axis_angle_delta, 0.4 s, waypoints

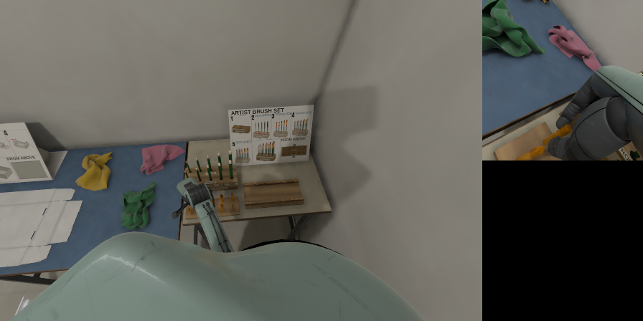R 241 476 820, 0 1 -100, 26 97 1, 5, tips 19 39 149, 21 74 150, 8 53 89, -13 49 79. Base. Head 40 54. Camera 86 47 1677, 45 37 -81, 64 -77 0

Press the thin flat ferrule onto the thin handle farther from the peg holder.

position: 0.0 0.0 -0.2; rotation: 0.86 -0.50 -0.08 0.1; gripper: 0.0; thumb: 0.0 0.6 0.0; index: 0.1 -0.5 0.0; middle: 0.0 -0.1 -0.1; ring: 0.0 0.0 0.0
base: 0.0 0.0 0.0
head: -0.1 0.0
